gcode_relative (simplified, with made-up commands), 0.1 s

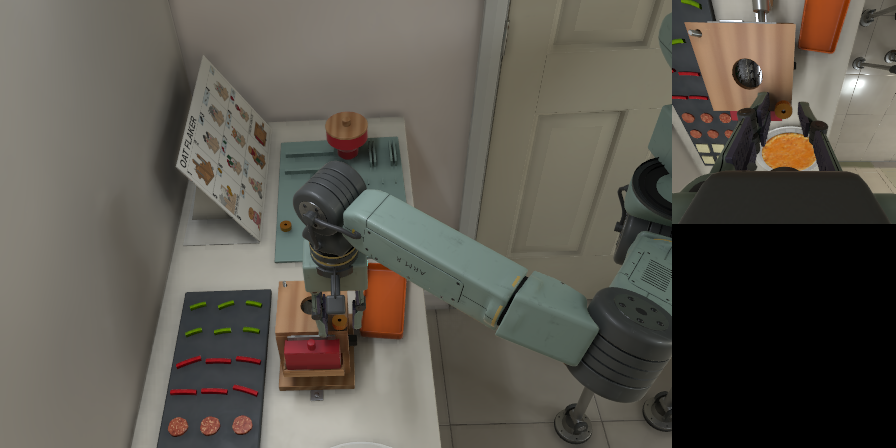R 719 16 910, 0 0 -100, -99 16 0, 36. Camera 781 599 1728, -8 -68 -73, -98 17 -5

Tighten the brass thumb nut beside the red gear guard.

G91 G1 X-0.3 Y0.2 Z-0.3 A0.1 B0.0 C10.7 S0.5
